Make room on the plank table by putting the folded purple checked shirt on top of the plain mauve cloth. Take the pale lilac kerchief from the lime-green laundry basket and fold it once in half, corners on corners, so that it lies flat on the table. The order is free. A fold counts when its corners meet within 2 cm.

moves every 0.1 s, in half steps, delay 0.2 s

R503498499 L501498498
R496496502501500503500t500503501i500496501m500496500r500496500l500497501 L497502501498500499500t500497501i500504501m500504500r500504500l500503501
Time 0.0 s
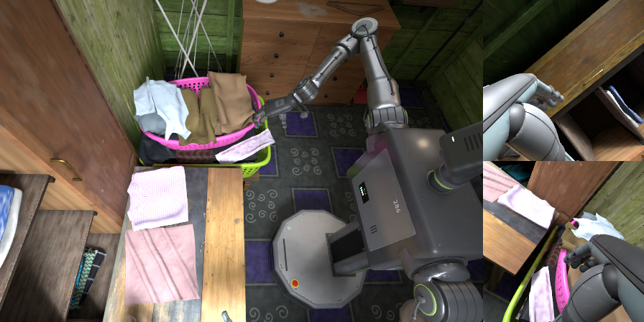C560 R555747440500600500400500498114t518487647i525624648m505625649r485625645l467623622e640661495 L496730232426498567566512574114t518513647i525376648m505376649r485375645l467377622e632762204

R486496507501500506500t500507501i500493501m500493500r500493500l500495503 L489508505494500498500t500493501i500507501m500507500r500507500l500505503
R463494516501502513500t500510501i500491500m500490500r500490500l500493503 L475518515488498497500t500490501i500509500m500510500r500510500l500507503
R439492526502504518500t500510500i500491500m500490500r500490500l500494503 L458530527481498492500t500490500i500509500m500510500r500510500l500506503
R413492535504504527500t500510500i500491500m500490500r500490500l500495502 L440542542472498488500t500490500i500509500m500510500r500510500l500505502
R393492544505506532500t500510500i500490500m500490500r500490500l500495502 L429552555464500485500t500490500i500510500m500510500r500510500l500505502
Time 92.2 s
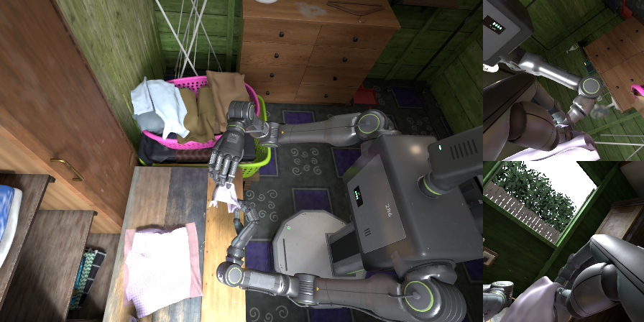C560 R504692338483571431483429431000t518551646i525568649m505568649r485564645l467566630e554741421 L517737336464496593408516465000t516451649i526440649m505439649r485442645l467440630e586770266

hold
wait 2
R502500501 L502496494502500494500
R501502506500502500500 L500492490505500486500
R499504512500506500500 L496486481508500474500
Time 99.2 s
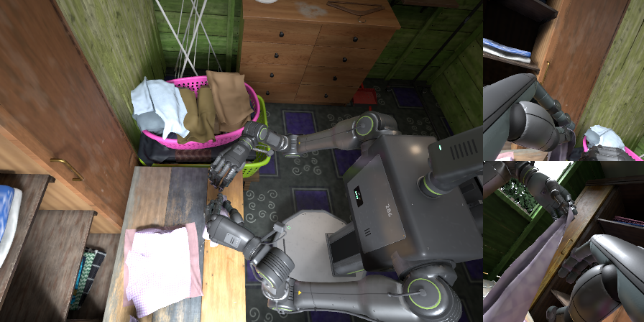C560 R502724351459567438463426444050t518522648i525589649m505589649r485590645l467593630e587765425 L500686320482547587595530503000t516451649i526440649m504439649r485442645l467440630e558750260

R519538547486510488500
R515552539479516478500
R509564530471522471500
R506576523463526465500
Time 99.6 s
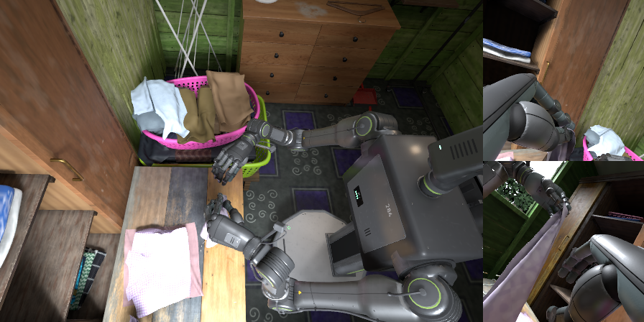C560 R505730359460565436456425451050t518522648i525589649m505589649r485590645l467593630e597766433 L500686320482547587595530503000t516451649i526440649m504439649r485442645l467440630e558750260

R505582521458530462500
R507588522456532461500
R511590522455534460500
R515594525455534460500
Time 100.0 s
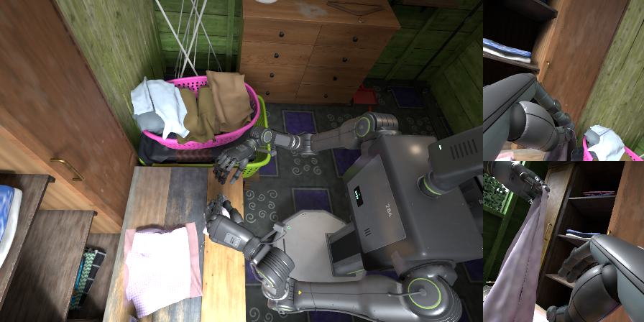C560 R506743363463559428435428476050t518522648i525589649m505589649r485590645l467593630e612773429 L500686320482547587595530503000t516451649i526440649m504439649r485442645l467440630e558750260

R519594525456536461500
R522586525460534466500
R521576522464530471500
R518558517473522479500
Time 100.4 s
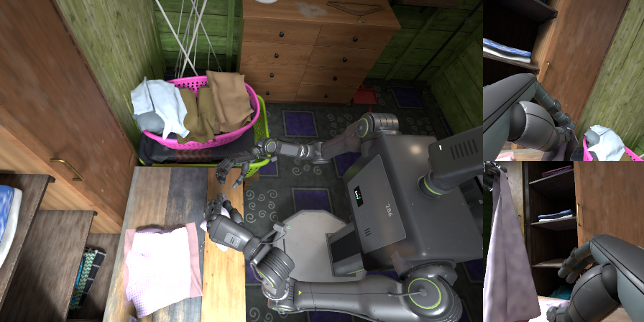C560 R508758367460548422418443507050t518522648i525589649m505589649r485590645l467593630e628778421 L500686320482547587595530503000t516451649i526440649m504439649r485442645l467440630e558750260

R514540512481516485500
R508522506
hold
hold
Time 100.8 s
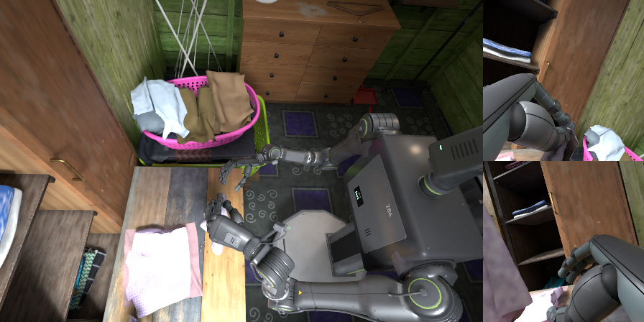C560 R510766369456542420414454523050t518522648i525589649m505589649r485590645l467593630e636780415 L500686320482547587595530503000t516451649i526440649m504439649r485442645l467440630e558750260

hold
hold
hold
hold
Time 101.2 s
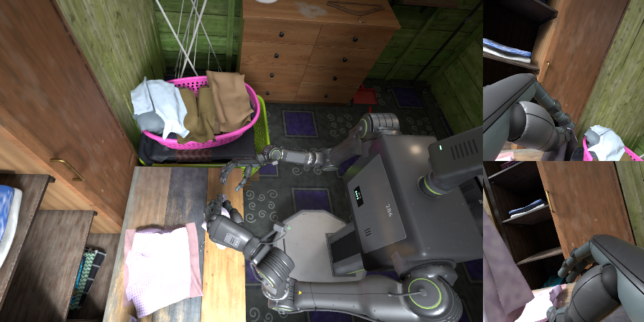C560 R510766369456542421414454523050t518522648i525589649m505589649r485590645l467593630e637780415 L500686320482547587595530503000t516451649i526440649m504439649r485442645l467440630e558750260

hold
hold
hold
hold
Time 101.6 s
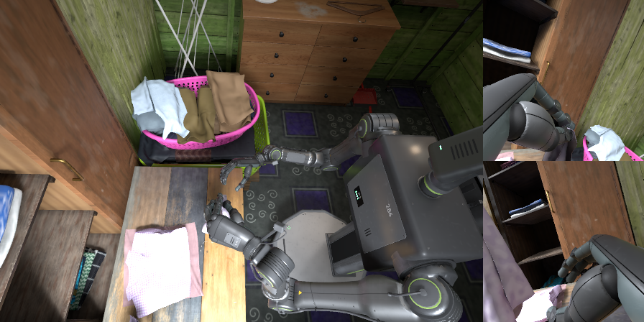C560 R510766369456542421414454523050t518522648i525589649m505589649r485590645l467593630e637780415 L500686320482547587595530503000t516451649i526440649m504439649r485442645l467440630e558750260

hold
hold
hold
hold
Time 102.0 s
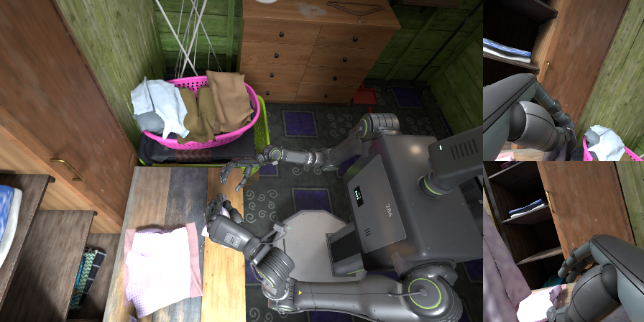C560 R510766369456542421414454523050t518522648i525589649m505589649r485590645l467593630e637780415 L500686320482547587595530503000t516451649i526440649m504439649r485442645l467440630e558750260

hold
hold
hold
hold
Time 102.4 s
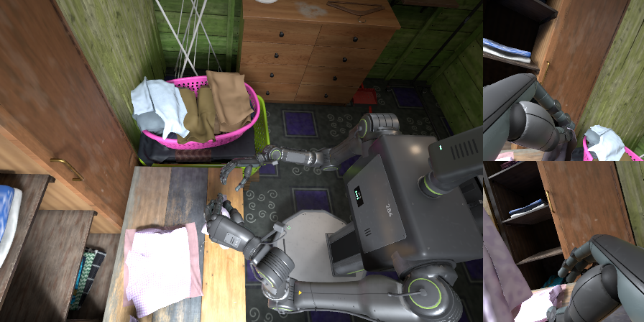C560 R510766369456542421414454523050t518522648i525589649m505589649r485590645l467593630e637780415 L500686320482547587595530503000t516451649i526440649m504439649r485442645l467440630e558750260

hold
hold
hold
hold
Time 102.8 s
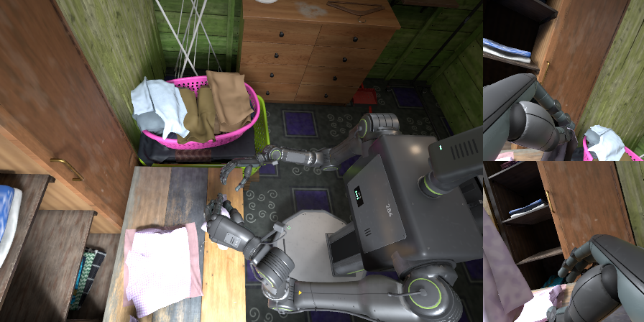C560 R510766369456542421414454523050t518522648i525589649m505589649r485590645l467593630e637780415 L500686320482547587595530503000t516451649i526440649m504439649r485442645l467440630e558750260

hold
hold
hold
hold
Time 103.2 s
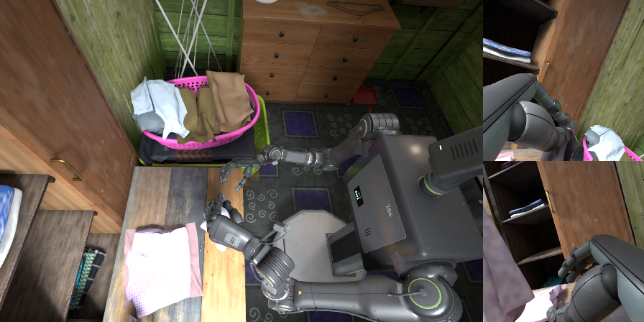C560 R510766369456542421414454523050t518522648i525589649m505589649r485590645l467593630e637780415 L500686320482547587595530503000t516451649i526440649m504439649r485442645l467440630e558750260

hold
hold
hold
hold
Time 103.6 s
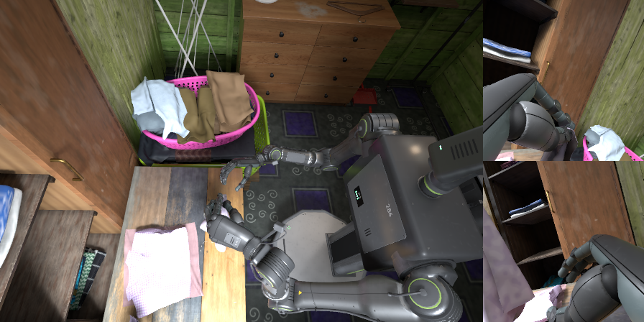C560 R510766369456542421414454523050t518522648i525589649m505589649r485590645l467593630e637780415 L500686320482547587595530503000t516451649i526440649m504439649r485442645l467440630e558750260

hold
hold
hold
hold
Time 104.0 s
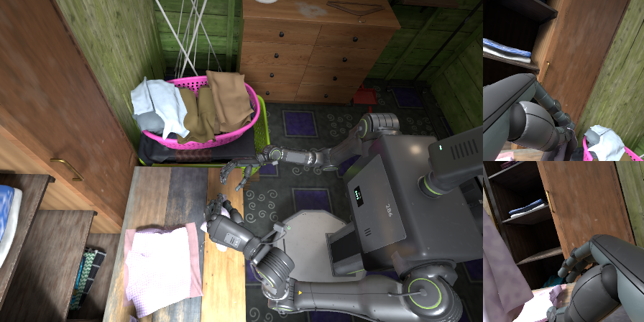C560 R510766369456542421414454523050t518522648i525589649m505589649r485590645l467593630e637780415 L500686320482547587595530503000t516451649i526440649m504439649r485442645l467440630e558750260

hold
hold
hold
hold
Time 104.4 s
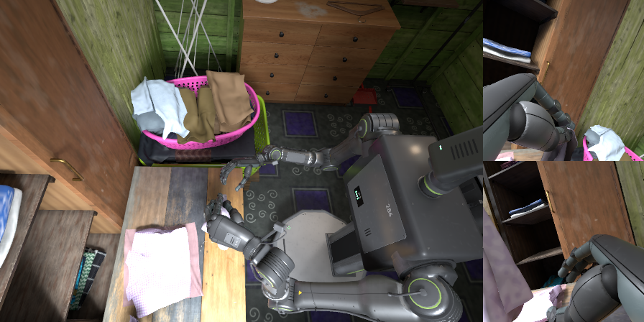C560 R510766369456542421414454523050t518522648i525589649m505589649r485590645l467593630e637780415 L500686320482547587595530503000t516451649i526440649m504439649r485442645l467440630e558750260

hold
hold
hold
hold
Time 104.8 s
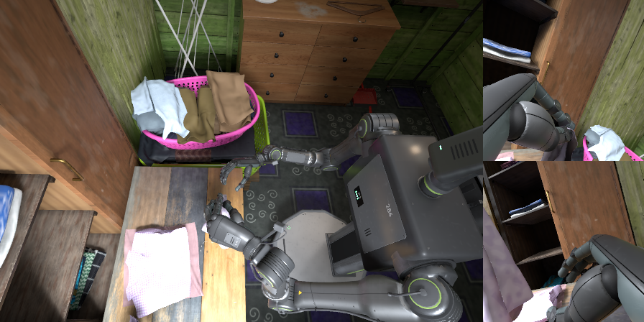C560 R510766369456542421414454523050t518522648i525589649m505589649r485590645l467593630e637780415 L500686320482547587595530503000t516451649i526440649m504439649r485442645l467440630e558750260

hold
hold
hold
hold
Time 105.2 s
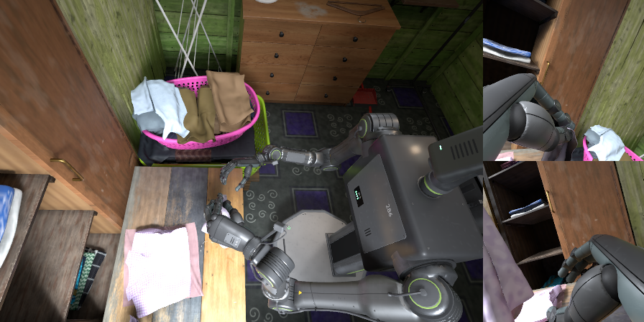C560 R510766369456542421414454523050t518522648i525589649m505589649r485590645l467593630e637780415 L500686320482547587595530503000t516451649i526440649m504439649r485442645l467440630e558750260

hold
R501496498501498503500 L504496498
R499496497500494507500 L503490499
R498494496500488514500 L503484499
R499492494498484521500 L503476499
R497488493498480528500 L501472498
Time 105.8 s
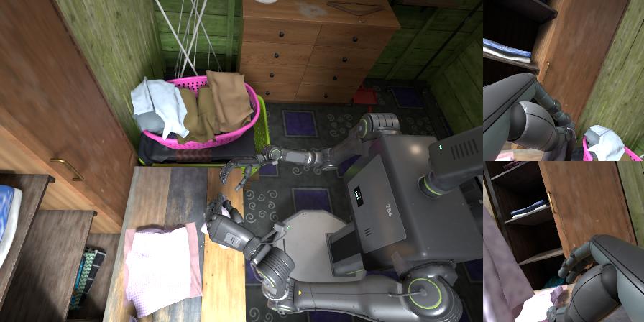C560 R510766369457541419415452521050t518522648i525589649m505589649r485590645l467593630e636780416 L500685320482547587595531503000t516451649i526440649m504439649r485442645l467440630e557749260

R496488492498478532500 L502468497
R494486491498476535500 L502464497
R494486491497474537500 L502462497
R495484489496470541500 L503458499
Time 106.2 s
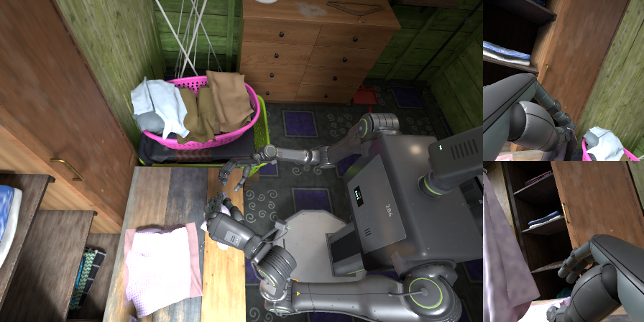C560 R509764368461533414422438511050t518522648i525589649m505589649r485590645l467593630e632779419 L500680320482547587595530503000t516451649i526440649m504439649r485442645l467440630e554746259

R493482488496468545500 L503456499
R493480488496466548500 L503454499
R491480489496466548500 L502454497
R491480489496466548500 L502452497
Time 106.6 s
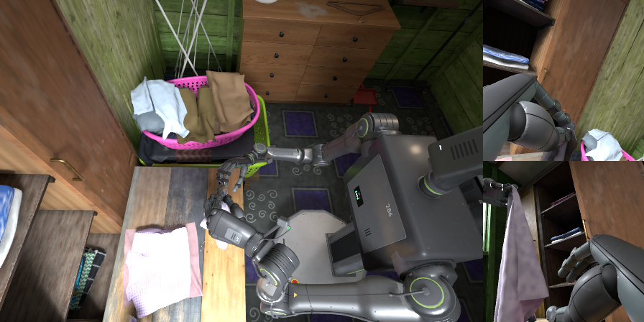C560 R509761366470523407438421501050t518522648i525589649m505589649r485590645l467593630e622778420 L500673320482547586595530503000t516451649i526440649m504439649r485442645l467440630e549739257

R492480487497466547500 L504452498
R492480487497466547500 L504452498
R491480484497466547500 L504452498
R492478483496468545500 L504452498
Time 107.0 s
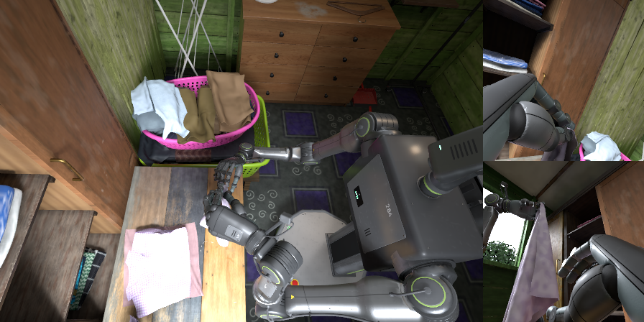C560 R508758364483514403462408493050t518522648i525589649m505589649r485590645l467593630e606775420 L500666320482547586595530503000t516451649i526440649m504439649r485442645l467440630e544732255

R491476477492474543500 L504452498
R494474474489484538500 L504454498
R492470468480496533500 L504454498
R494466462475506526500 L504456498
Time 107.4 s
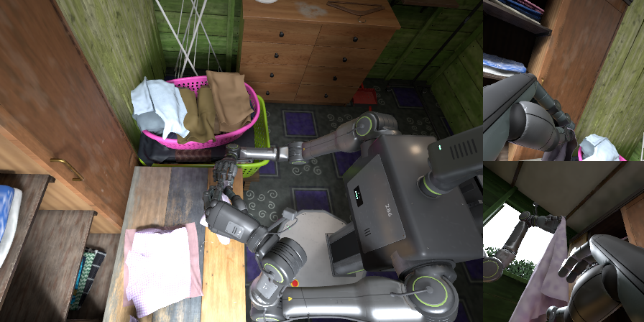C560 R506754361494507400488401494050t518522648i525589649m505589649r485590645l467593630e591770416 L500659320482547587595530503000t516451649i526440649m504439649r485442645l467440630e539725253

R496462456467516521500 L504456498
R496460452460524516500 L502458497
R496458449458528512500 L503458499
R496460452457528510500 L503460499
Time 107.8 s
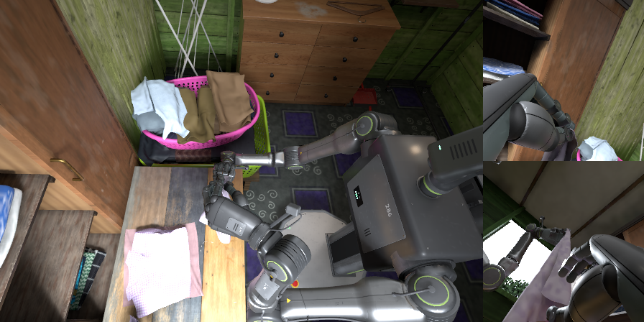C560 R505748354488489401502401511050t518522648i525589649m505589649r485590645l467593630e589772407 L500652320482547587595530503000t516451649i526440649m504439649r485442645l467440630e536717251

R496464456463526509500 L503466499
R497470464468522508500 L502472497
R499478473477516506500 L504480498
R501484481483512503500 L503486499
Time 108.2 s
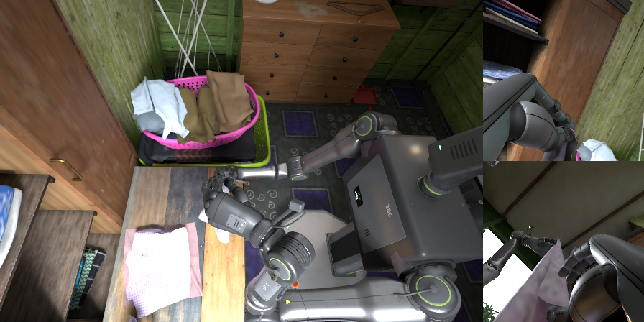C560 R503741348475466409510406532050t518522648i525589649m505589649r485590645l467593630e592775395 L500646320482547587595530503000t516451649i526440649m504439649r485442645l467440630e533711250

L503490499
hold
L503496499
hold
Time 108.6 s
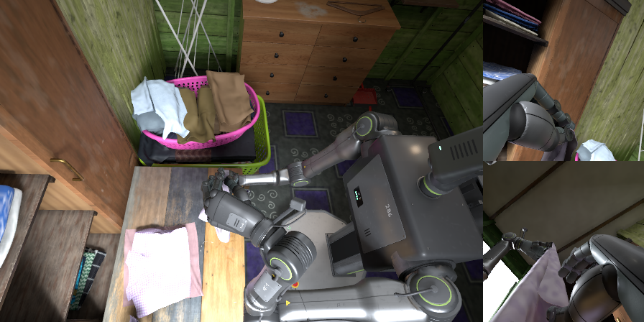C560 R503739345470460413513409538050t518522648i525589649m505589649r485590645l467593630e593775390 L500645320482547587595530503000t516451649i526440649m504439649r485442645l467440630e533710250

R501498498
hold
hold
hold
L504498501
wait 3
R498488492
R495478482
R491466470
R489460463
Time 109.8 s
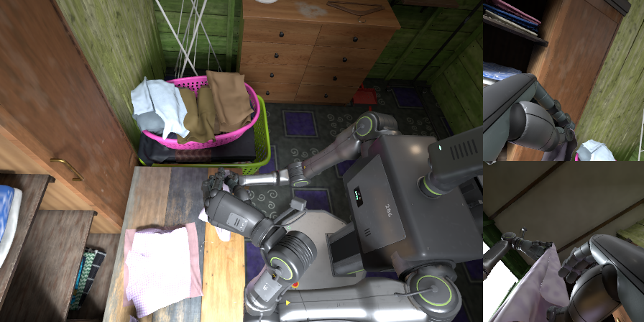C560 R503738345470460413513409538050t518522648i525589649m505589649r485590645l467593630e592775390 L500645320482547587595530503000t516451649i526440649m504439649r485442645l467440630e533710250

R490462462
R490464464
R494468474
R495468482
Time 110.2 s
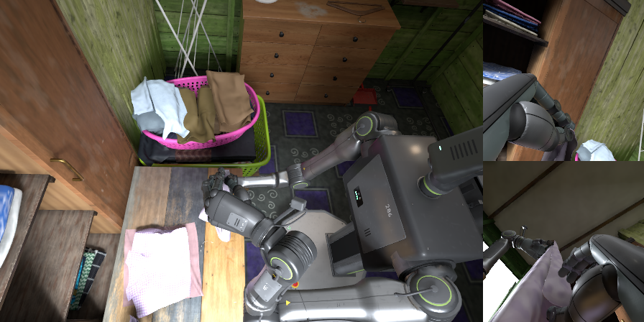C560 R501733339471460413513409538050t518522648i525589649m505589649r485590645l467593630e591774386 L500645320482547587595530503000t516451649i526440649m504439649r485442645l467440630e533710250

R498470489
R500472493
R501480496
hold
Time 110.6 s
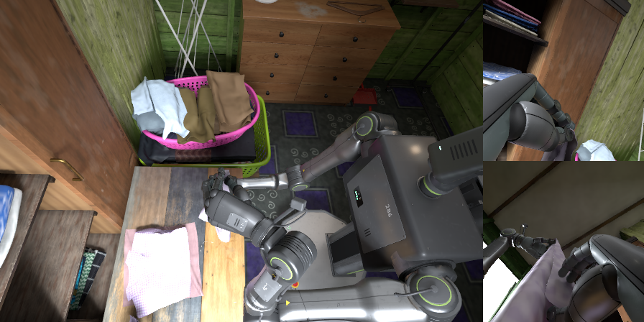C560 R500728336471460413513409538050t518522648i525589649m505589649r485590645l467593630e590774384 L500645320482547587595530503000t516451649i526440649m504439649r485442645l467440630e533710250

hold
R503498499
hold
hold
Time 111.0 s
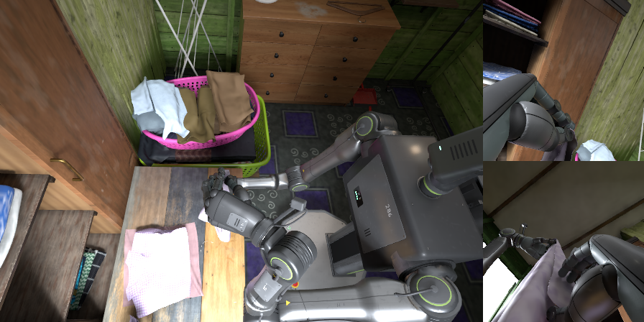C560 R499726336471460413513409538050t518522648i525589649m505589649r485590645l467593630e590774384 L500645320482547587595530503000t516451649i526440649m504439649r485442645l467440630e533710250

hold
hold
hold
hold
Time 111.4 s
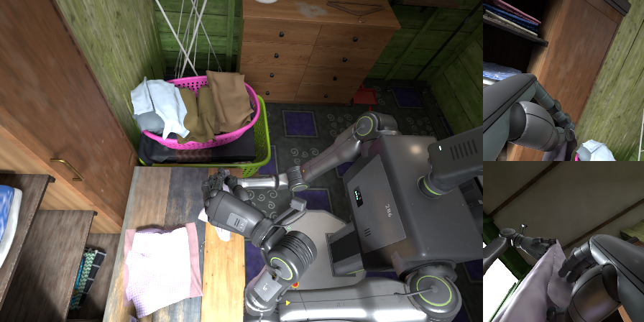C560 R500726336471460413513409538050t518522648i525589649m505589649r485590645l467593630e590774384 L500645320482547587595530503000t516451649i526440649m504439649r485442645l467440630e533710250

hold
R503500499t500504500i500497500m500496500r500496500l500496500
R503502499t500506500i500495500m500494500r500495500l500494500
R504504498m500494500r500495500
R502504497t500505500i500496500m500494500r500494500l501494500
R502504497t500504500i500496500m500494500r500494500l501495500
R501504498t500504500i500496500m500494500r500494500l500495500
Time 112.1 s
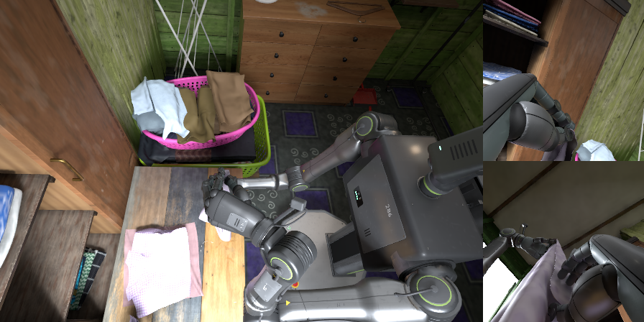C560 R500727335470460413513409538037t518528648i525584649m505582649r485583645l467586630e590774383 L500645320482547587595530503000t516451649i526440649m504439649r485442645l467440630e533710250

R501504498t500505500i500496500m500494500r500494500l500495500
R501504498t499505500i500496500m500494500r500494500l500495500
R502504497t499505500i500496500m500494500r500494500l500495500
R502504497t500505500i500496500m500494500r500494500l500495500
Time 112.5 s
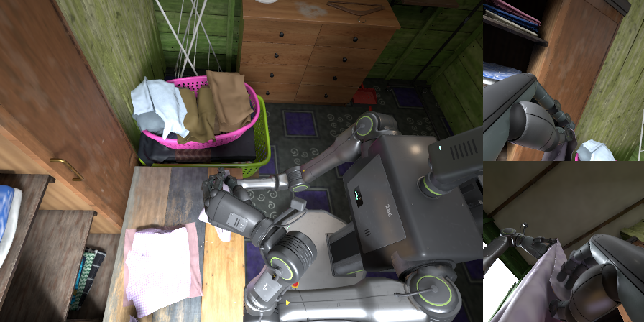C560 R499728335470459413513409538025t518534648i525579649m505574650r485575645l467579630e590774383 L500645320482547587595530503000t516451649i526440649m504439649r485442645l467440630e533710250

R502504497t500505500i500496500m500494500r500494500l500495500
R501504496t500505500i500495500m500494500r500494500l500495500
R499504497t500505500i500495500m500494499r500494500l500495500
R501504498t500505500i500495500m500494499r500494500l500495500
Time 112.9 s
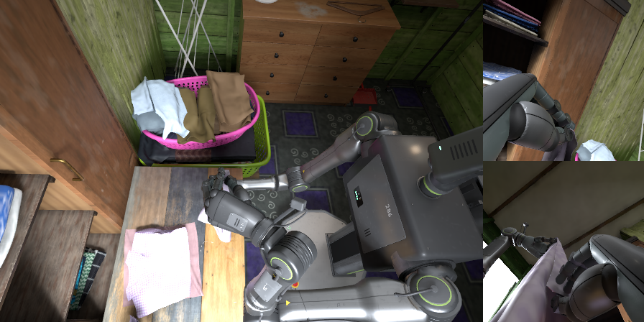C560 R499729334470459413513409538012t518540648i525573649m505566650r485567645l467573630e590774383 L500645320482547587595530503000t516451649i526440649m504439649r485442645l467440630e533710250

R501504498t500505500i500495500m500495500r500494500l500495500
R502504497t500506500i500495500m500495500r500494499l500495500
Rt500506500i500495500l500495500
Rt500506500i500494500l500495500
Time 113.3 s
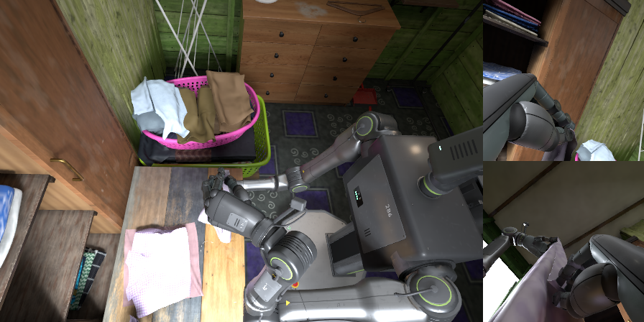C560 R499730334470459413513409538000t518546648i525567649m505559649r485560645l467566630e589774383 L500645320482547587595530503000t516451649i526440649m504439649r485442645l467440630e533710250

R503500499t500508499i500494499r500499500l501495500
Ri500493499
Rt500506498i500496499
Rt500512496i499493498m500496498
